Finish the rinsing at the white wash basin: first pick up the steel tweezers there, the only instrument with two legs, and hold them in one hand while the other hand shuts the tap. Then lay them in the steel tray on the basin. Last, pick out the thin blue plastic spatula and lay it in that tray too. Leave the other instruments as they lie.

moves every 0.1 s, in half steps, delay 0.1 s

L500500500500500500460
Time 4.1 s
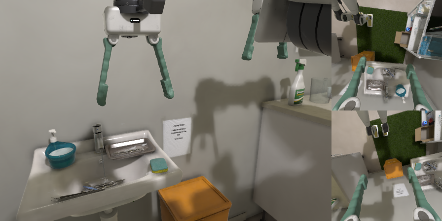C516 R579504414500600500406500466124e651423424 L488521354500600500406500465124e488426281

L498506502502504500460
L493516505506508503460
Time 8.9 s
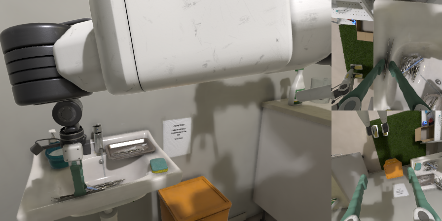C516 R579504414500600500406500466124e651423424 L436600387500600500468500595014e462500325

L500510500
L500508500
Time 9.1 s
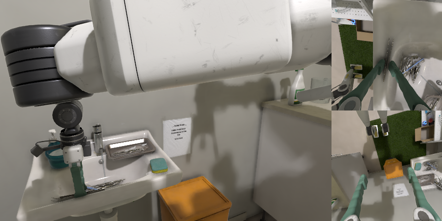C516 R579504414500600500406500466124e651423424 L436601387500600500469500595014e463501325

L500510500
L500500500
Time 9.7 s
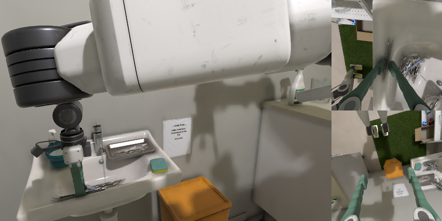C516 R579504414500600500406500466124e651423424 L436601387500600500469500595014e463501325

hold
L500504500502500500495
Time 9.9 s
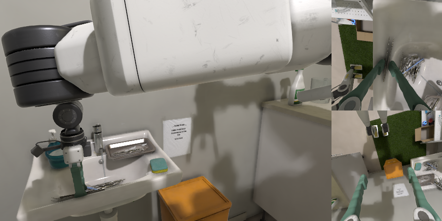C516 R579504414500600500406500466124e651423424 L436601387500600500469500595014e463501325

L500506500
L500510502
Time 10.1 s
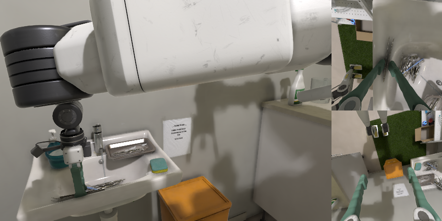C516 R579504414500600500406500466124e651423424 L436601387500600500468500595009e463501325

L497510504
hold
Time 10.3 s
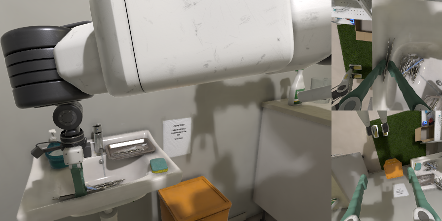C516 R579504414500600500406500466124e651423424 L436602388499600501468499595008e463501325

L500508498
L500506500500500500493
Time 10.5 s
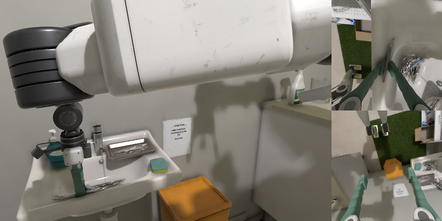C516 R579504414500600500406500466124e651423424 L436602388500600501468499595007e463502325

hold
hold
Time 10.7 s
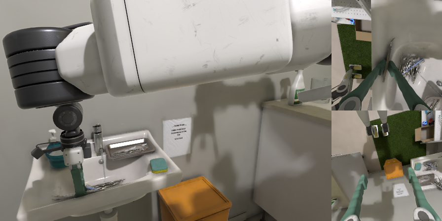C516 R579504414500600500406500466124e651423424 L436602388500600501468499595006e463502325

L500504500
hold
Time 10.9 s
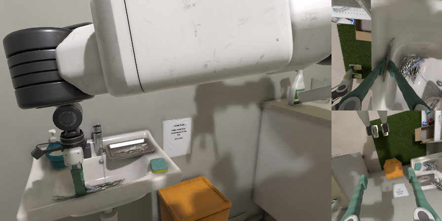C516 R579504414500600500406500466124e651423424 L436602388500600501468499595005e463502325

hold
hold
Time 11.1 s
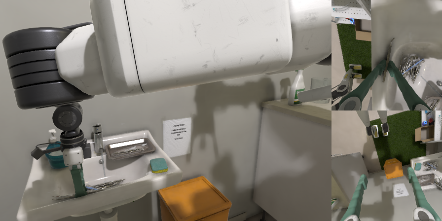C516 R579504414500600500406500466124e651423424 L436602388500600501468499595005e463502325

hold
R496508503496506501460 L500490500
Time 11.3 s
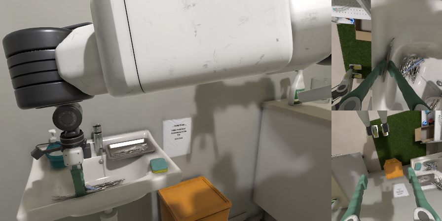C516 R579504414500600500406500466124e651423424 L436602388500600501468499595005e463502325

R489518509492512503460e506512517 L500474500
R482528514485518506460e513516524 L500452502500500498500e494466497
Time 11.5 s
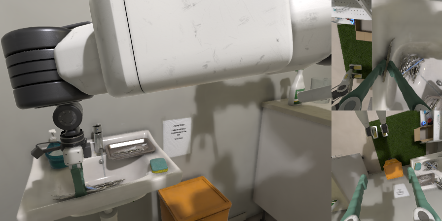C516 R579505414499600498405499469124e651424425 L436601388499600501468499595005e463502325

R480536517483524510500e518524533 L504438503501500494500e494452499
R477542519480528512460e523530539 L517424510501498492500e496448499
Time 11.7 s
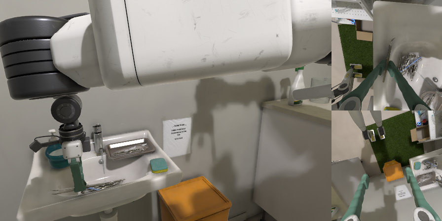C516 R576509416497600492403495476106e652425427 L436595388500600501468499595005e462498325

R475542521478528511460e525530540 L535420523501498492500e497446504
R475542521478528511460e522544545 L560442536501500492500e502454514
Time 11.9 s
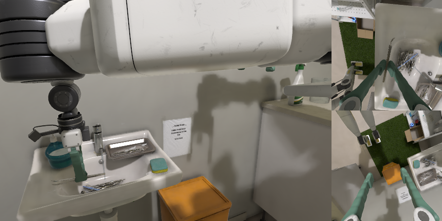C516 R574513418492599486401490487078e654429431 L438587389503600502468499595005e461493324

R473542521478528511464 L582470551501500490500e505464523
R473542523478530511500 L591484558501500490500e506468535
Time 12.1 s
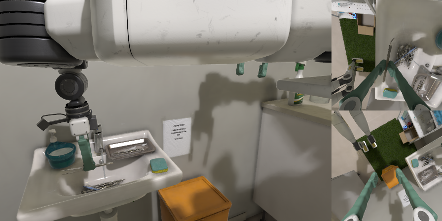C516 R571518420486597479401486499049e656433436 L446582393506600503468499595005e461487325

R473542523478530511500 L591486558503498490500e505464537
R475540521478528511500 L591488556503498490500e509464538
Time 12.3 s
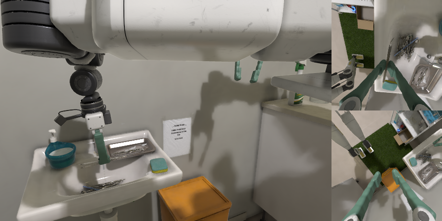C516 R568523423480594473402482511035e658440441 L456580400509600503467500595005e462484329

R473538521478528511500 L593486557503500492500e511476542
R473544521478530511500 L594488555503500492500e511490540
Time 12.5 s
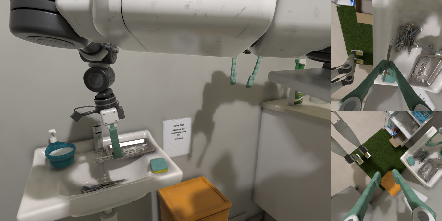C516 R565527425473591468405480523035e661447446 L466579406512599504467500594005e463480333

R473542523480530512500 L591486558503498490500
R473542521481528510500 L591486558503498490500
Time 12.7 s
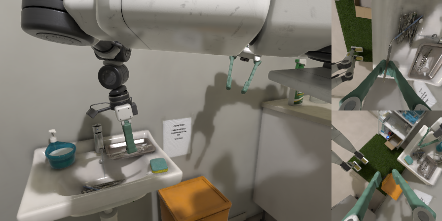C516 R562532427466587464409479535035e663455450 L476577412514599506466500594005e464479338

R473540523479528509500 L591488556503500492500
R473540521478528511500 L591488556503500492500
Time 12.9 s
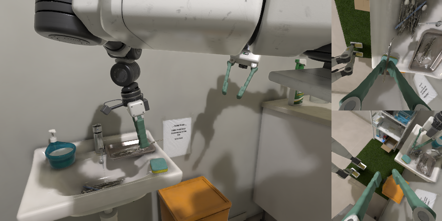C516 R559536430459583461414479546035e666463453 L486576418517598506466500594005e465479343

R475540523478530511500 L589486556503500490500
R475542523478530511500 L580488551503500492500e520496545
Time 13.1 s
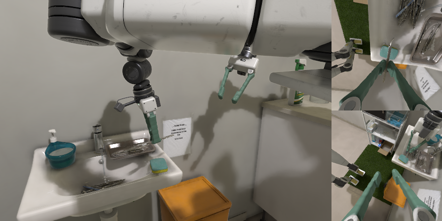C516 R556541432452578460420480556035e668471456 L496574424520598507466500594005e467479348

R473540525480530512500 L565490541503498494500
R473540523480528512500 L547492528503498494500
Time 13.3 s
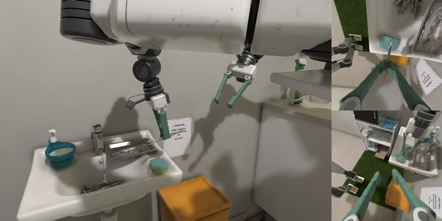C516 R554545435445573459428482567035e671479457 L504573429522597508466500594005e470479354

R473540523478528511500 L530496518
R473540523478530511500 L515498510
